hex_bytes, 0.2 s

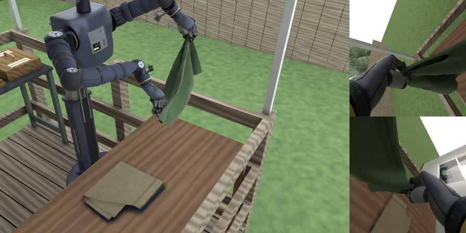R -76 879 1253, -9 98 -19, 91 0 -42, 0, tips 19 53 119, 23 64 127, 4 48 123, -12 49 122, -27 51 109. L 75 635 1526, 19 94 29, -84 0 54, 0, tips 17 -44 122, 21 -59 126, 4 -56 124, -13 -52 122, -28 -54 109. Base. Camera 1224, 1 59 81, 100 -2 0

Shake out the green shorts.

800800800800800800FFF800800800800800800800800800800800800800800800800800800800800800FFF800800800800800800800800800800800800800800800800800800
